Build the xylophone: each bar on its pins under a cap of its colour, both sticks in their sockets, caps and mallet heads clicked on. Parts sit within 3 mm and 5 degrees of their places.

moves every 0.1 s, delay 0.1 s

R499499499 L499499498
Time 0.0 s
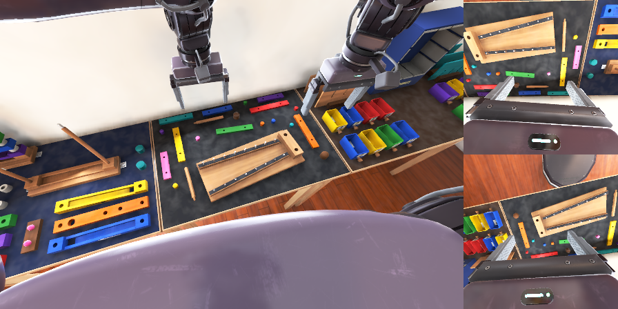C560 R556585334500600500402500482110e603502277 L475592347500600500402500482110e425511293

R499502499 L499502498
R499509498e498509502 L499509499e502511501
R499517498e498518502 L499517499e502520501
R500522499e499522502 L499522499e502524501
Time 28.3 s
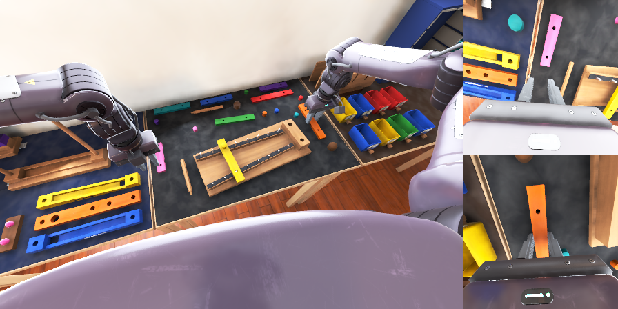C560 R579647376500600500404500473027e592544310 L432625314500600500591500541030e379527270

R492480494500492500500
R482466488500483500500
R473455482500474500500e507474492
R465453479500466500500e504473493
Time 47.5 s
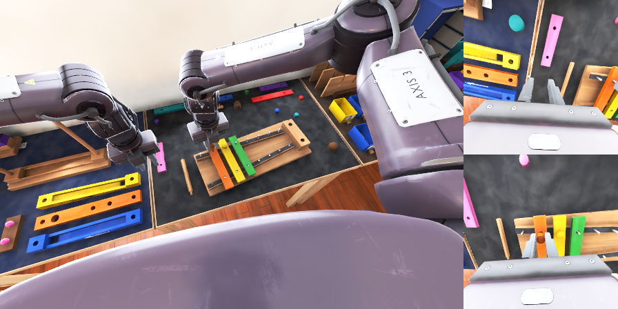C560 R478631334501600500591500541017e545533322 L432625314500600500591500541030e380527270

R502506500
R501508500
R501508499
R501505499
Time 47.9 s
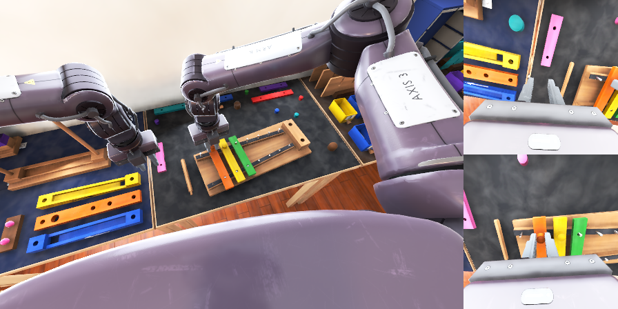C560 R478634334501600499591500541017e545534322 L432625314500600500591500541030e380527270

hold
hold
R501504499
R501507499
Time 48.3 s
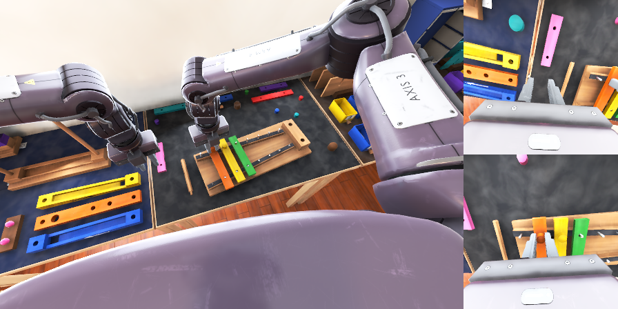C560 R478635334500600500591500541017e545535322 L432625314500600500591500541030e380527270

R502508499
R502508499500500500513
R502505499
R502502499
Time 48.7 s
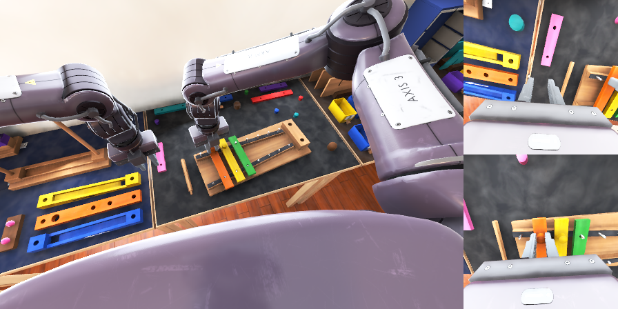C560 R478636335500600500591500541017e544536323 L432625314500600500591500541030e380527271

R502501499
R501500499
hold
hold
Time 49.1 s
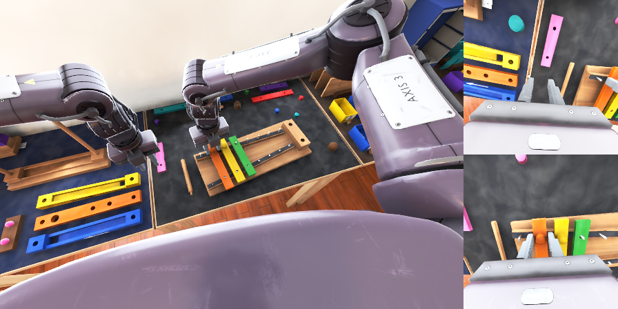C560 R479636334501600500591500541030e545536322 L432625314500600500591500541030e380527270

hold
hold
R501492500
R501483499
R501470499
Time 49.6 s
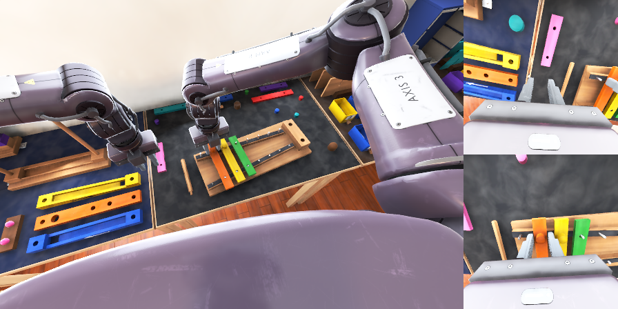C560 R479635334501600500591500541030e545535322 L432625314500600500591500541030e380527270

R501461499e504476496
R501467499e500472494
R501479499e499481495
R501490499
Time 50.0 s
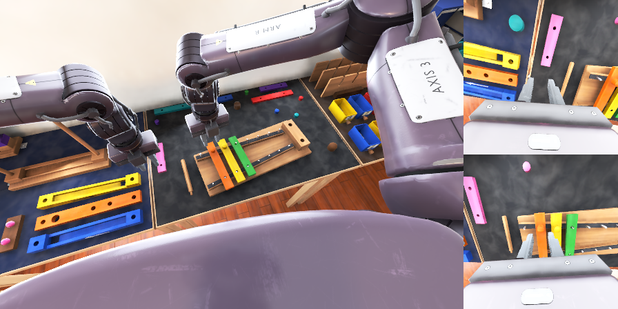C560 R478622334500600500591500541030e546526321 L432625314500600500591500541030e380527270

hold
hold
hold
B500499501
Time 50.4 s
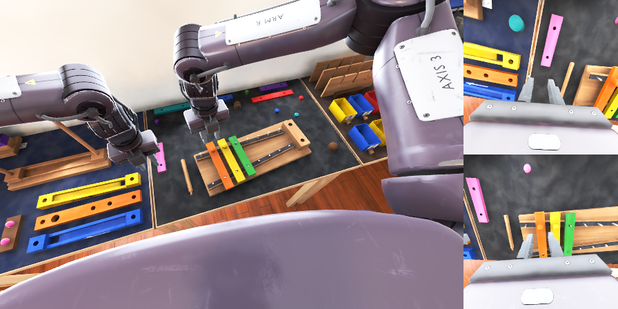C560 R479619334501600500591500541030e546524320 L432625314500600500591500541030e380527270

B504493510
B510481527
B516469544
B520462555
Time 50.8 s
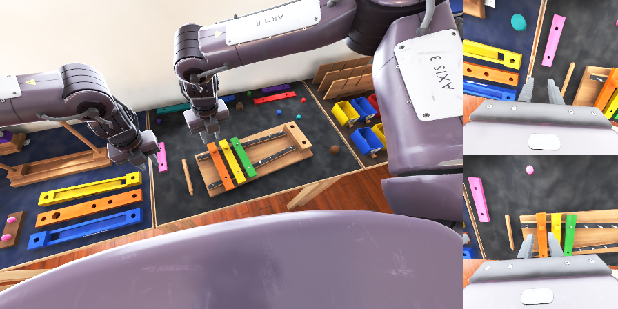C560 R479619335501600500591499541030e548524324 L432625314500600500591500541030e382527271

B522459558
B521462554
B516470544
B510482528
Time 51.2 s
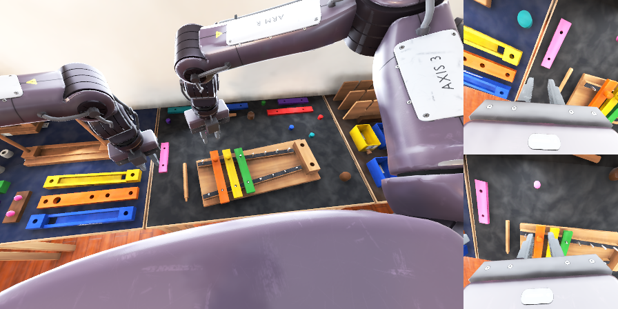C560 R478619334500600499591500541030e546524320 L431625314500600500591500541030e379527270

hold
hold
hold
hold
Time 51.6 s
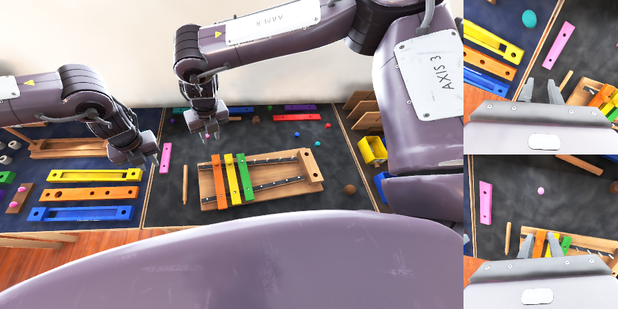C560 R479619334501600500591500541030e547524320 L432625314500600500591500541030e380527270

hold
hold
hold
hold
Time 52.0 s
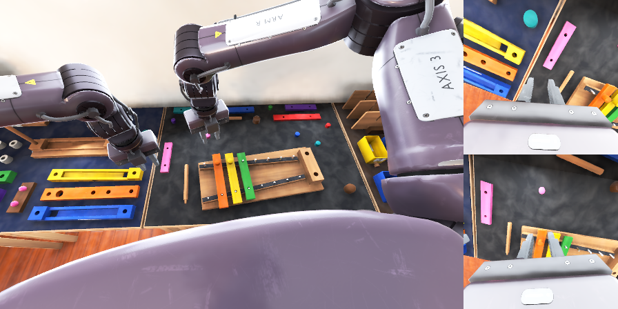C560 R479619334501600500591500541030e546524320 L432625314500600500591500541030e380527270

hold
hold
R501499500500500500509
R503500502500498500500
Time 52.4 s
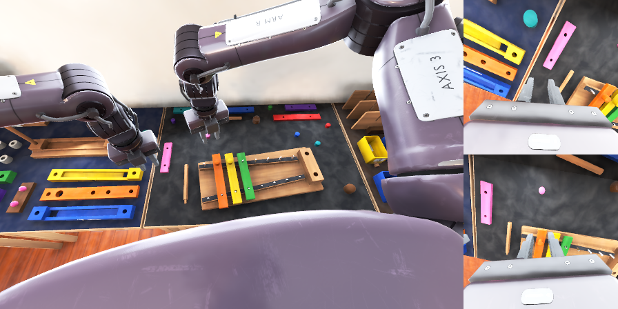C560 R478619334501600500591500541030e546524320 L432625314500600500591500541030e380527270

R507500511500492500500
R511501523501486499500
R517506538502477498500
R521513550502469498500
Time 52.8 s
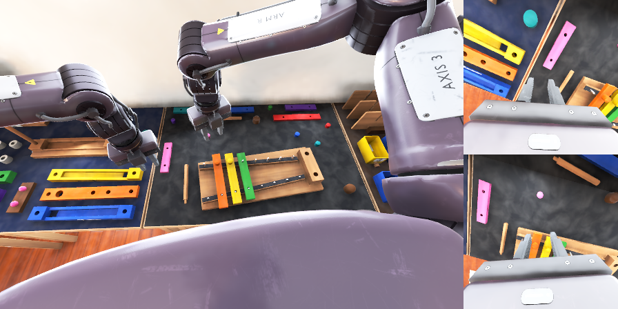C560 R481619340501600500586499551039e547523320 L432625314500600500591500541030e380527270

R523518556502466499500
R524521558503465499500
R525522558504464499500e492525506
R524523557504464499500e494536507
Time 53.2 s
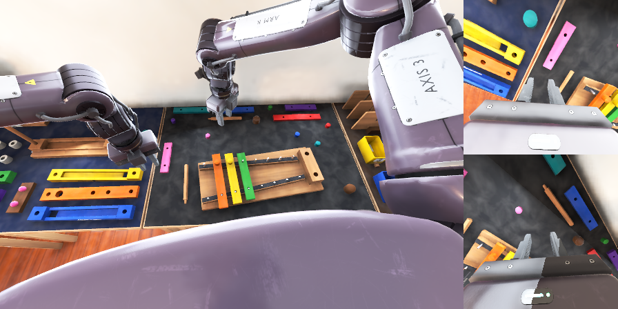C560 R492628367503600505545494589039e543528321 L432625314500600500591500541030e380527270

R522524552503468499500e491540506
R519523544503472500500e485538502
R513516528502481500500e485529500
R506508513502490500500
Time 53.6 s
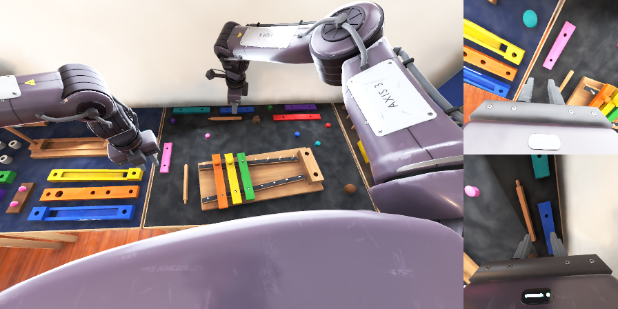C560 R500637387501600509504491599039e540540322 L432625314500600500591500541030e380527270

R502503504
R501501499
hold
hold
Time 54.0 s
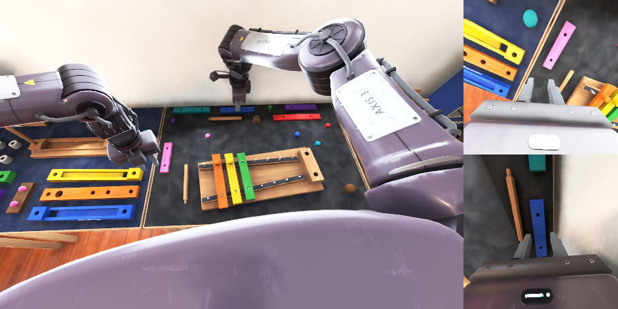C560 R501640391500599511495489599039e538544322 L432625314500600500591500541030e380527270

hold
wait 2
R501499497
hold
hold
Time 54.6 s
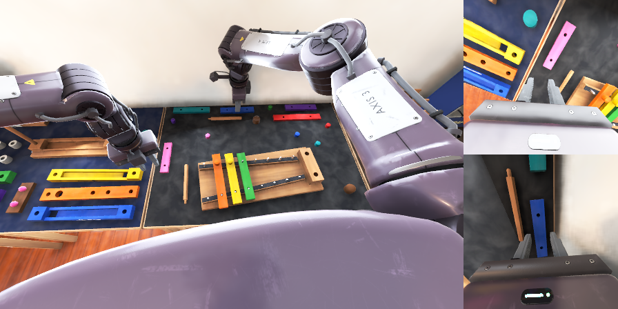C560 R501640391500599511496489599039e539544322 L432625314500600500591500541030e380527270

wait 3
R501503498
R501507499
R502511499
R502513499500500501461
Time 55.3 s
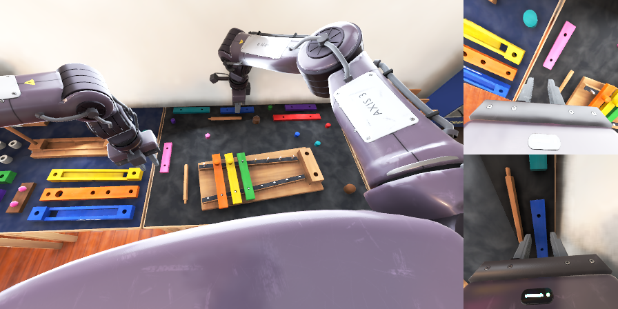C560 R501643391500599511496489599039e538546322 L432625314500600500591500541030e380527270

R501511498
R501506498
R501502498
hold
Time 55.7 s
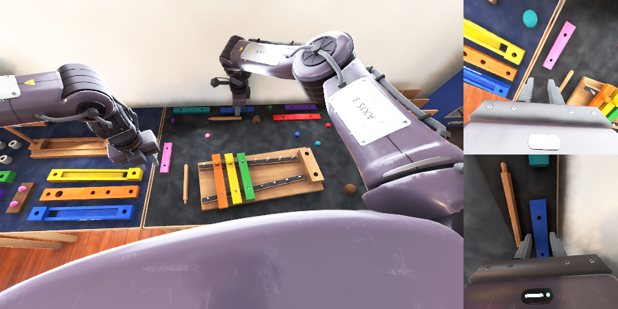C560 R501647391499599511496489599027e537548322 L432625314500600500591500541030e380527270

hold
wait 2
R501492498
R502482497
R504469494500502500500e510484501
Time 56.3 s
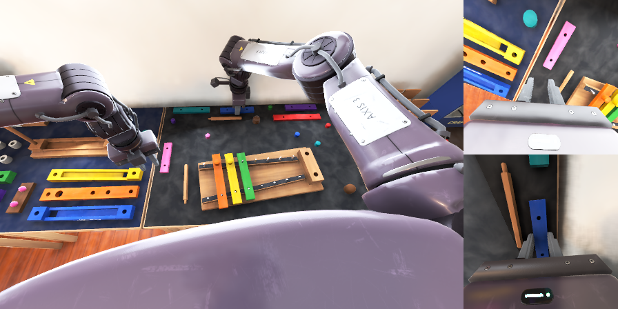C560 R501645391499599511495489599027e537548322 L432625314500600500591500541030e380527270

R506461488500506500500e518479501
R511470474499514500500e530480501 Le502501502
R516486459499521500500
R520495448500527500500
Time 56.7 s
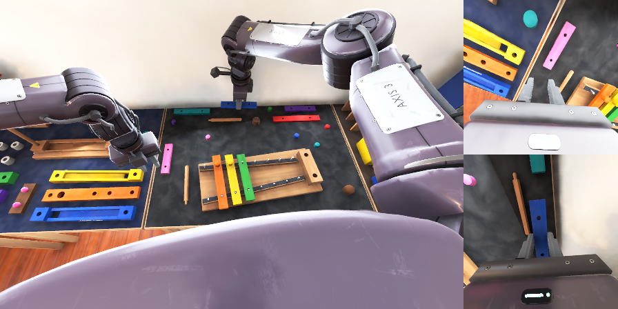C560 R504633386500599511507489599027e548539323 L432626314500600500591500541030e380527270

R521496443500531500500
R522499440499532500500e534495493
R522500440499532500500e528487491
R522500440499532500500e526489490
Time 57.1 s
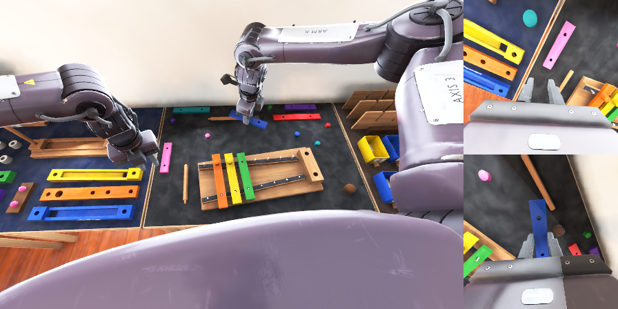C560 R513631359505599510554489584027e572534319 L432625314500600500591500541030e379527270

R522501439499533500500e523491490
R522501439499533500500e520492490
R521500440499532500500e521498490
R519500445499529500500e519504491
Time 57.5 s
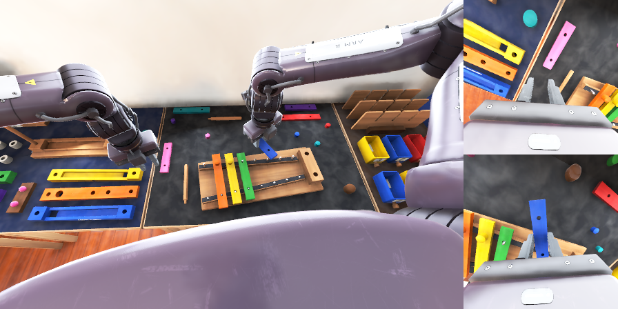C560 R521631336508599507584489553027e580530315 L432625314500600500591500541030e380527270

R517501454499525499500e512501494
R511501469499517499500e507494496
R506500483499509500500e502494497
Re500497499
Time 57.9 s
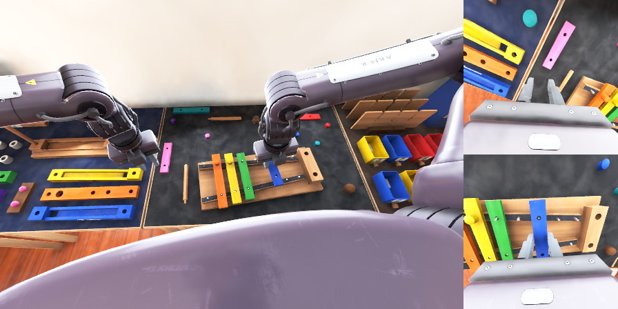C560 R528630316510599503598489518027e587529311 L431625314500600500591500541030e379527270

R501499498
hold
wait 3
R500500499
R499500500
